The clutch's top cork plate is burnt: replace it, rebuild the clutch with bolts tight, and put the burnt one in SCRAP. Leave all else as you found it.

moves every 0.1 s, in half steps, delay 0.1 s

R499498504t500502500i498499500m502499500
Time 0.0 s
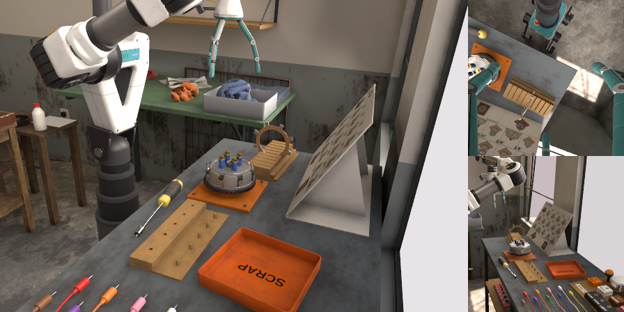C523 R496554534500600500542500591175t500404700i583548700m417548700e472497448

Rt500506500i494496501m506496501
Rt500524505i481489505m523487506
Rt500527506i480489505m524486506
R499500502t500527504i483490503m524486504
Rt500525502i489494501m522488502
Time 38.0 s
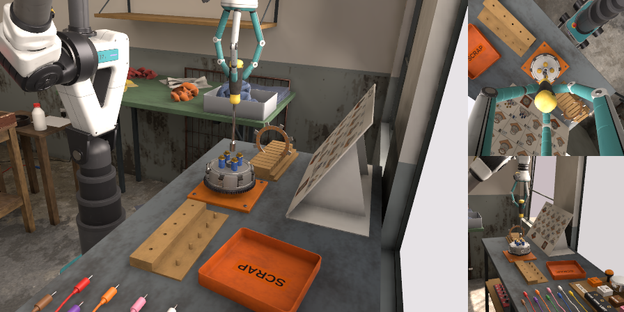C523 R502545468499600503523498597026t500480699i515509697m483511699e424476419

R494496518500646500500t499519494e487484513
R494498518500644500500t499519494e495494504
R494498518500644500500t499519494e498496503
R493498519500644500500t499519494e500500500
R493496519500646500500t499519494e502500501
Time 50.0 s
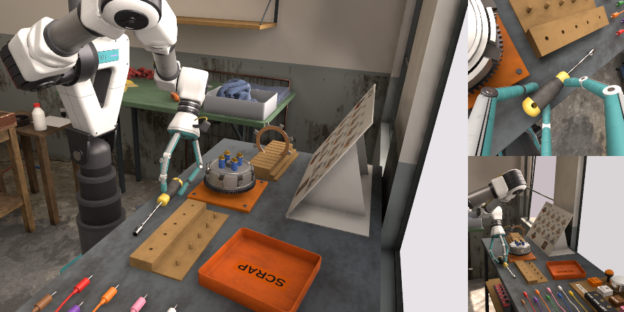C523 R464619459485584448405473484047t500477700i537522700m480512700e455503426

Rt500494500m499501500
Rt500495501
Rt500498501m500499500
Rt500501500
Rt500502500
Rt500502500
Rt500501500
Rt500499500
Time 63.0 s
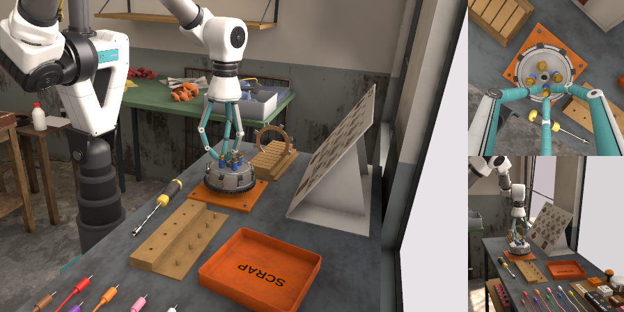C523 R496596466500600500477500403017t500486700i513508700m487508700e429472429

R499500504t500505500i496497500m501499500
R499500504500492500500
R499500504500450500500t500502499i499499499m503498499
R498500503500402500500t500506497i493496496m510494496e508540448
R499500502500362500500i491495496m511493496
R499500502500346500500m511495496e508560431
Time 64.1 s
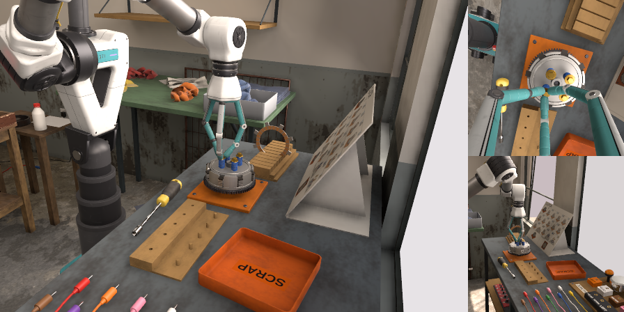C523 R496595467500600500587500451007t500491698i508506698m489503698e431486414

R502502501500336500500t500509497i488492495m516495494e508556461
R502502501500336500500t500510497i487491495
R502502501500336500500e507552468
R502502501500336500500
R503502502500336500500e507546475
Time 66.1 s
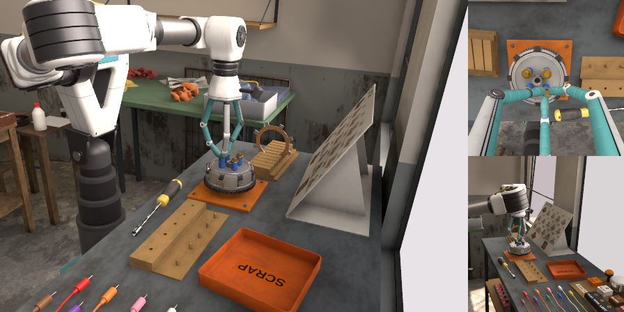C523 R496595466500600500428500430006t500492698i508506698m490503699e436518398

hold
hold
hold
R499500504t500508497i488491495m514494494
R499498504500508500500t500502499i495495497m508498497
R499496504500550500500t500496501i502500500m501502500e492492497
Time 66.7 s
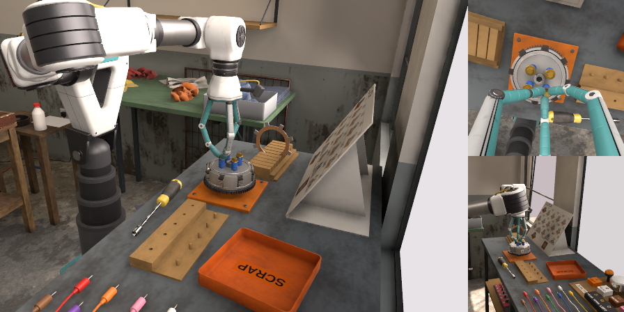C523 R496595466500600500436500423006t500492698i508506698m490503699e436519398

R499494504500598500500t500494502i505501501m498504501
R498492503500636500500t500493502m497504501e490474503
R499494502500654500500t500496501i503501501e488468503
R499496502500660500500t500499500m499501500
R500496503500662500500e491466508
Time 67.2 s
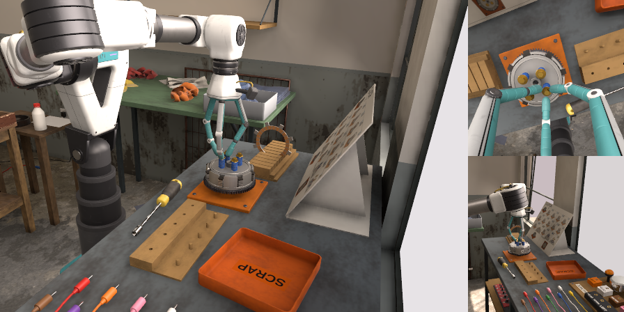C523 R496595467500600500403500474017t500485700i512507699m488508699e436515399

R498498503500662500500
R499498504500662500500e488462509
R499498502500662500500
R499498502500662500500
R500498503500662500500e492464514
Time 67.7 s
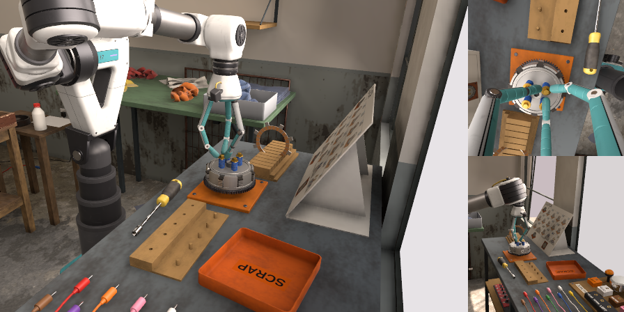C523 R496594467500600500435500576017t500485700i513507699m487508699e434508401

R499498502499662502500
R500498503499662502500e493458519
R499496504500662500500
R498498503500662500500e490458520
R498498503500662500500
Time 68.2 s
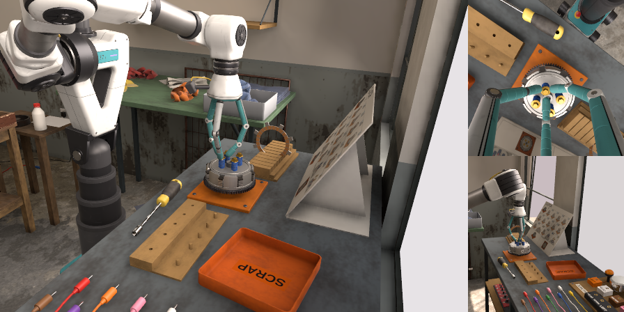C523 R496594467500600500540500592017t500485700i513507699m487508699e433500404

R498498503500662500500e491452528
R500498503498662499500
R500498503500662500500e490448535
R499498502500662500500
R499498502500662500500e490446543
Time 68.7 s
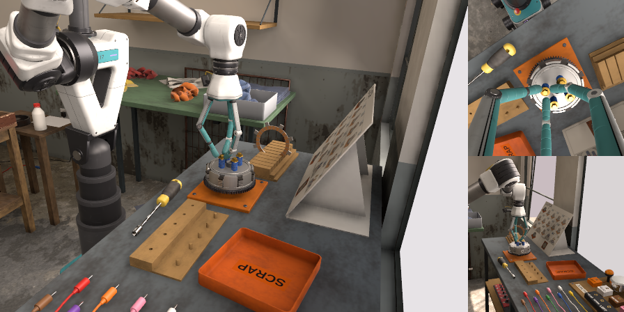C523 R496594467500600500600500504017t500485700i513507699m487508699e431490410

R499498502500662500500
R500496503500662500500e492444557
R500498503500662500500
R499502502500662500500e495442572
R499506502497654500500
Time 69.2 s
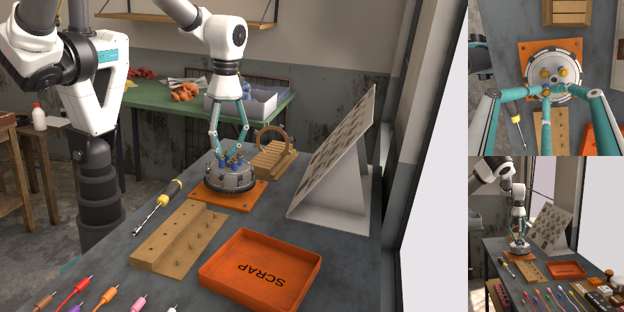C523 R496595467500600501547501412017t500485700i513507699m487508699e429479421

R499506502497612500500
R500502503498564499500
Rm500499500
hold
hold
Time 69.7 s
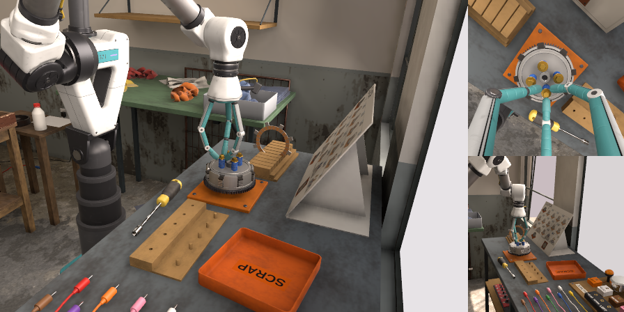C523 R496596467500600500477500403017t500485700i513507699m487508700e429471431

Rm501499500
Rt500505500i496498500m500499500
R498500503m500499500
Rt500501500i496498500
Rt500504498i495497498m507496498
R498500503t500507497i491495496m511494496
hold
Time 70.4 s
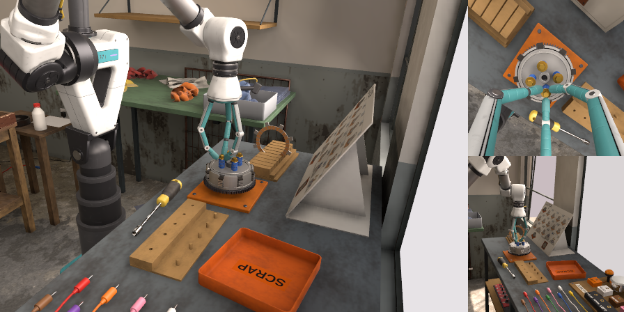C523 R496596466500600500477500403014t500487700i511506700m487507700e429471431

R498500503500474500500m508496497
R498502503499426502500t500505499i493496498m507496498
R498502503500380503500t500506498i492495497m508495497e509550433
R499502502502352501500t500507497i490494496m510494496
R499502502502340501500e508564428
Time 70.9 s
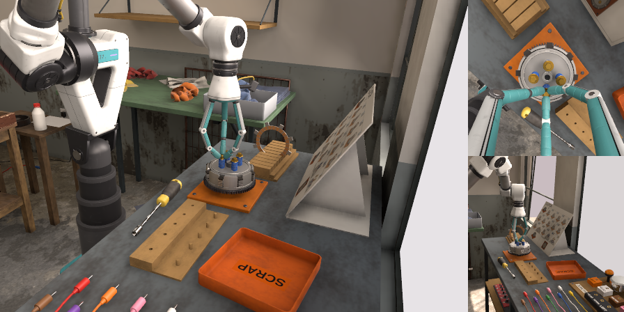C523 R496595467500600500507500400007t500491698i508505698m490506698e429475426

R499502502500338500500t500509497i488493495m513493495
R499502502500336500500t500510497i487492495m514492495e508562441
R499502502500338500500t500511496i486492494m515492494
R500502503500336500500e508560451
R500502503500336500500
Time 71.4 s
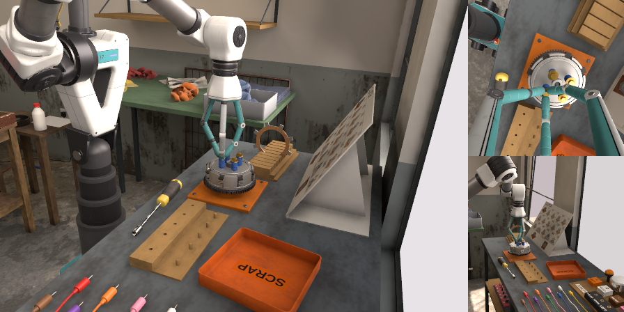C523 R496595467500600500592500461006t500491698i508504698m490505698e431486413

R500502503500336500500e508556461
R502502501502338501500
R502502501500338500500e507552468
R502502501500336500500
R502502504500336500500e507546475
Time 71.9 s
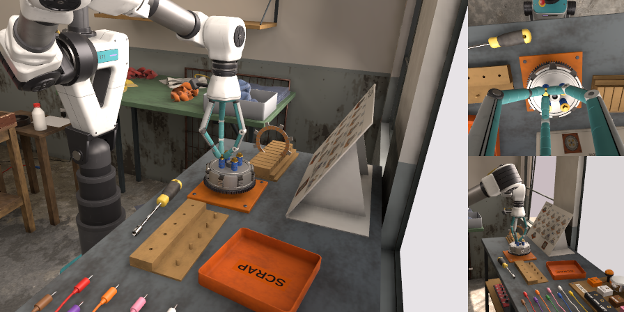C523 R496595467500600500575500566006t500491698i508504698m490504698e432497406

R502502504500336500500
R502502504500336500500e507544481
R502502504500336500500
R502502504500336500500e503538482
R504502505500336500500
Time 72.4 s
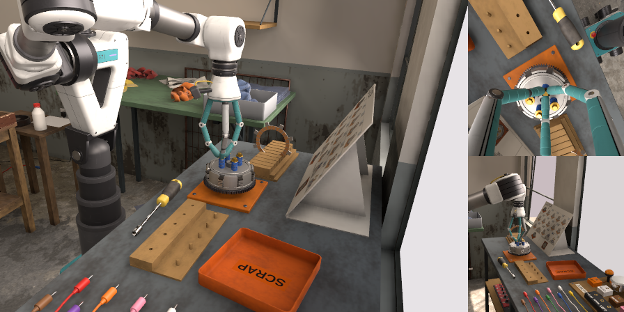C523 R496595466500600500473500596006t500491698i508504698m491504698e434505402

R501502506500336500500e507538488
R501502506500338500500
R501502506500338500500e503534487
R501500506500336500500
R499500504500336500500
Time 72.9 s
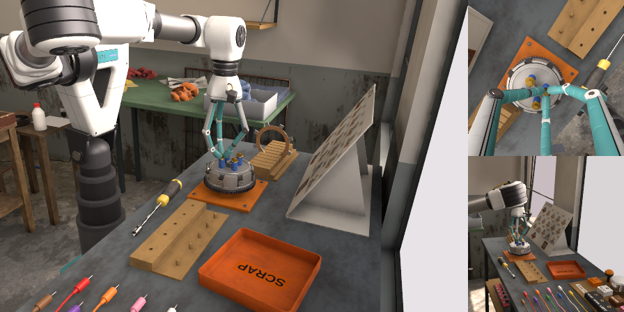C523 R496595466500600500402500518006t500491698i509504698m491505698e435512399

R499500504500336500500e501534488
R499502504500364500500
R499502504500410500500
hold
hold
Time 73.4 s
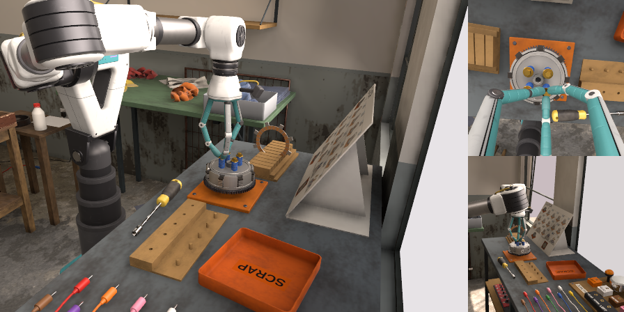C523 R496595466500600500431500427006t500492697i508505698m491505698e436518398

hold
hold
R498500503t500510497m514492494
R498498503502508501500t500506498i490494496m510494496
R499494504502550501500t500499500i498499499m502499499
R499492504500598500500t500495502i503502501m497502501e490478500
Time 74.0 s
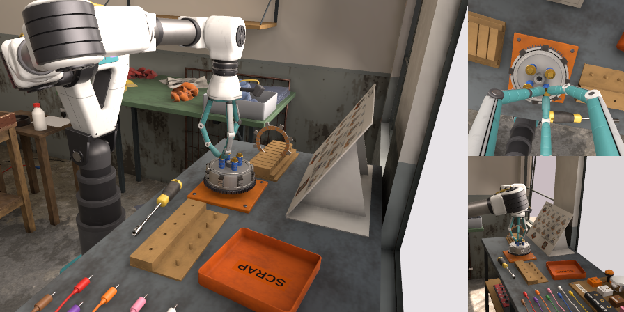C523 R496595466500600500436500423006t500491698i508505698m491505698e436518398

R499492504500636500500t500494502i504503501m496502501e490472503
R498492503498654499500i504503501m496502501e491468505
R498498503500660500500e491470505
R499498502500662500500i500501500
R500498503500662500500e493468509
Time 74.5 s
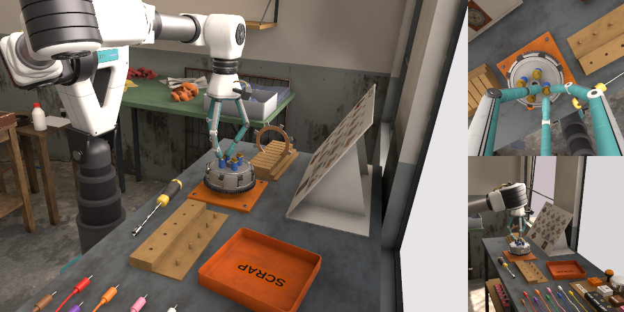C523 R496594467500600500400500496017t500485700i513507699m487508699e435513399

R499496502500662500500m500499500
R500498503500662500500i500499500e492462514
R499498502499662502500
R499498502499662502500e491458515
R498498503499662502500
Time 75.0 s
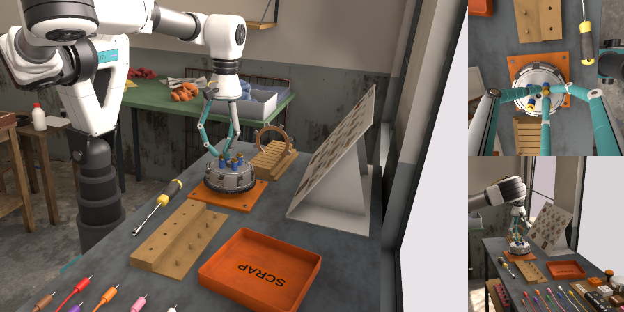C523 R496594467500600500453500588017t500485700i513507699m487507699e434506401

R500498503498662499500e491458518
R499498504500662500500t500501500
R500496503498662499500e490456523
R498498503500662500500
R499498502500662500500e491454528
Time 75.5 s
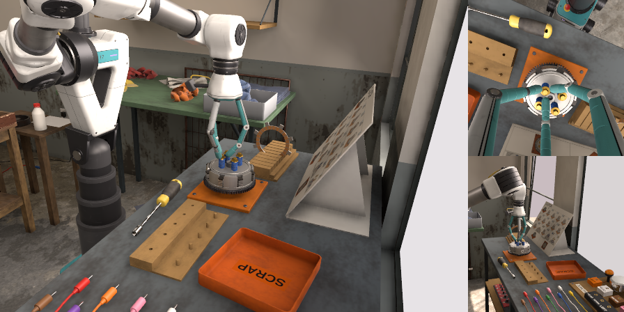C523 R496594467500600500559500581016t500486700i513507699m487507699e432498405

R499498502500662500500
R500498503500662500500e490448535
R499498504500662500500
R500498503498662499500e490444545
R499498502498662499500
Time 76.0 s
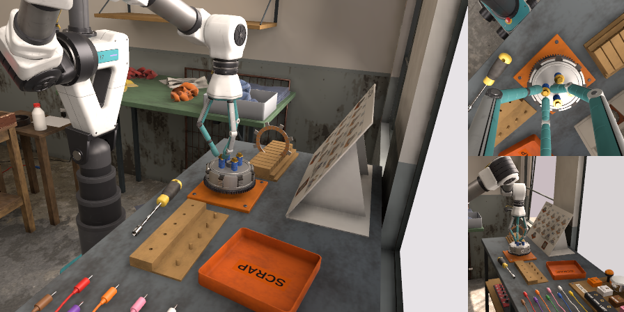C523 R496594467500600500598500482016t500486700i513507699m487507699e431487412

R499496502500662500500e490442558
R499498502500662500500
R499502502500662500500
R498506503498654499500e498448574
R499506502498614499500
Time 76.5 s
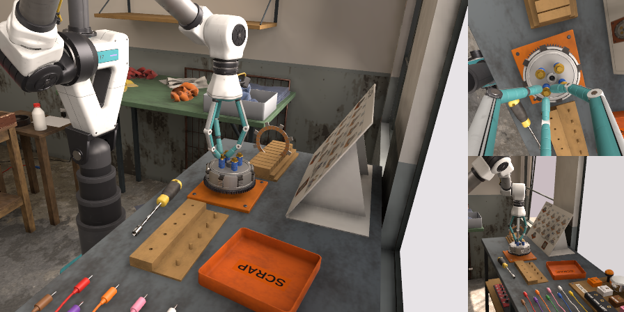C523 R496594467500600500527500404016t500486700i513507699m487507699e429476424

hold
R500500503500526500500
Rm501500500
hold
hold
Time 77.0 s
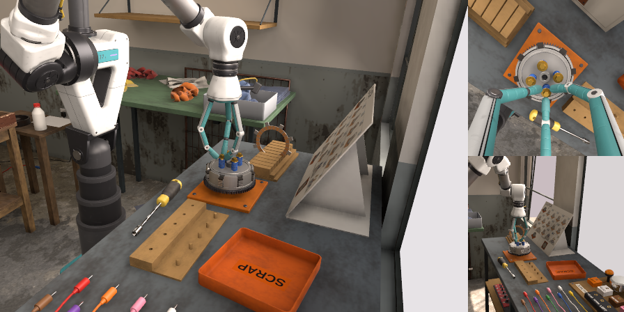C523 R496595467500600500477500403017t500486700i513507699m487507699e429471432

Rt500505500i496498500m500501500
hold
Rt500501499i499500499m502499499
Rt500505497i493496497m510494497
R498500503500474500500t500506497i492495496
R498500503500426500500e505546435
R498502503500382500500t500504499i494497498
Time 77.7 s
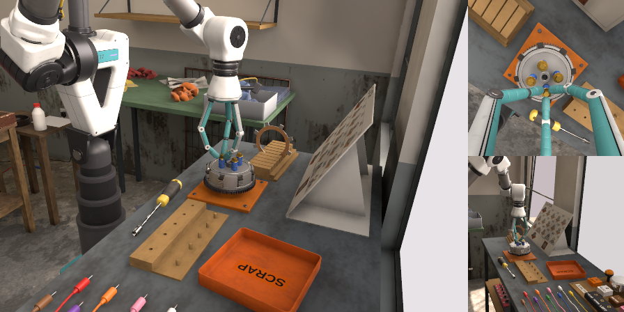C523 R496595467500600500479500402008t500491698i509505698m490505698e429471431

R499502502500354500500t500504499i493495498m507496497
R499502502500346500500t500505499i491494497m509495497e509570423
R500502503500342500500t500507498i490494496m511495496
R500502503500342500500t500508497i489493495m512495495e510562445
R500502503500340500500t500509497i488492495m514494495
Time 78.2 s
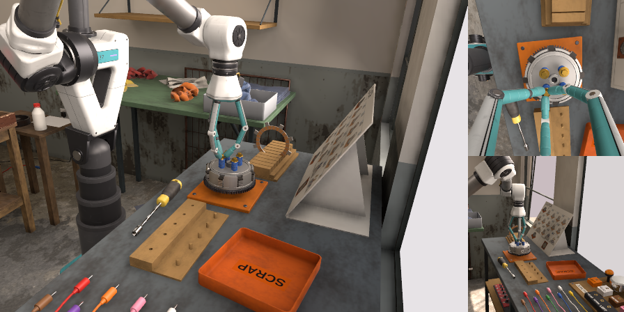C523 R496595467500600500564500423007t500492698i508506698m490504698e430483416

R500502503500340500500i487491495m515493494e509556456
R500502503500340500500
R502502501500340500500e507552465
R502502501500340500500
R502502501500340500500e506548472
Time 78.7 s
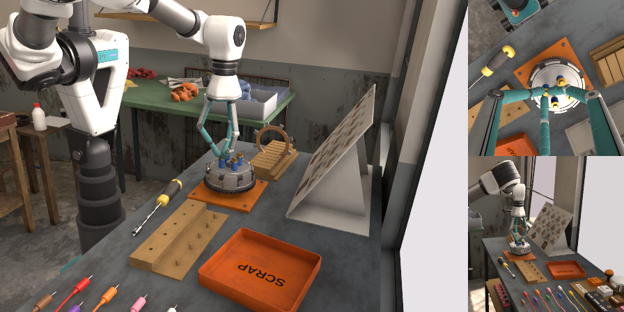C523 R496595467500600500598500522006t500491698i507505698m489503698e432494408

R502502501500342500500
R503502502500342500500e507544478
R502502504500340500500
R502502504500340500500e509544482
R502502504500340500500
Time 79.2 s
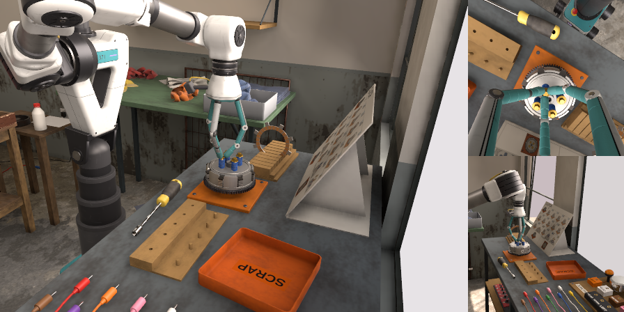C523 R496595466500600500526500597006t500491698i508505698m490503698e433503403

R502502504500340500500e505538484
R502502504500340500500
R501502506500340500500e504536485
R501502506500340500500
R501502506501340498500e503536487
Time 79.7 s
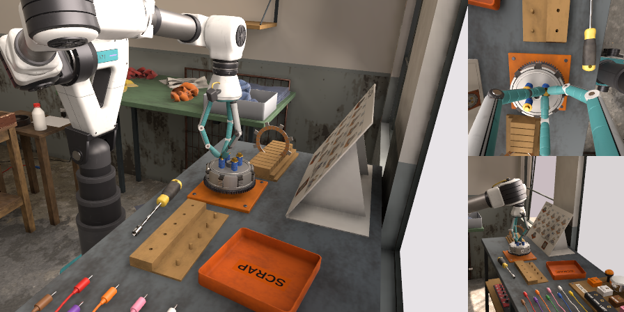C523 R496595466499600500426500567006t500491698i508505698m490504698e435510400

R501500506501342498500
R501500506501342498500e498532486
R499500504500340500500
R498500506500366500500
R499502504500412500500
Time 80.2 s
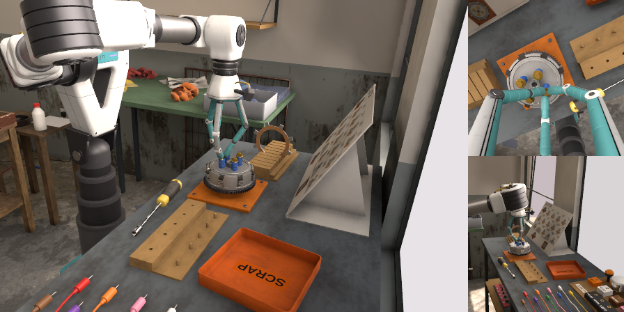C523 R496595466500600500406500466006t500492698i508505698m490504699e436516398

hold
hold
hold
hold
R499500504t500509497i487492494m515493494
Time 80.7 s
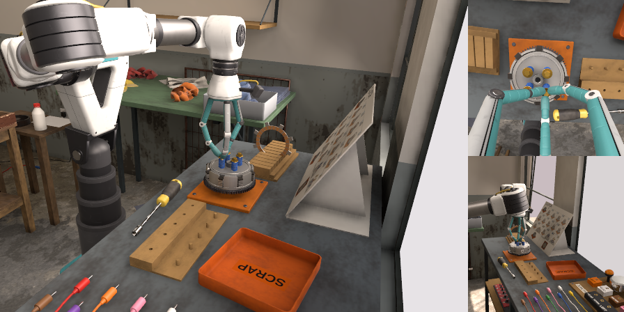C523 R496595466500600500426500433006t500492698i508506698m490504699e436519398

R499498504500504500500t500504498i492495496m510496496
R499496504500518500500t500495500i501500499m501501499
R499494504500536500500t500489502i508504501m494505501e493486499
R499494504500548500500t500489502i509505501m492505501
R498498503500552500500
